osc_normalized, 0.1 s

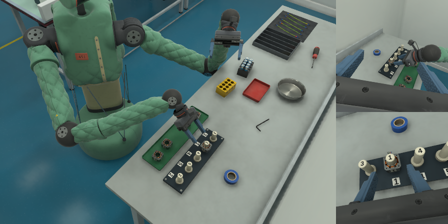R 733 442 80, 59 47 -66, 63 -78 0, 60. L 518 602 337, 87 -39 -29, -45 -89 -13, 110. Camera 1376 124 1098, -61 16 -77, 23 97 2

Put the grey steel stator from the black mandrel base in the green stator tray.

[0.046, 0.039, -0.052, 0.000, 0.000, 0.000, -0.09, 0.002, 0.002, -0.002, 0.000, 0.000, 0.000, -1.00]
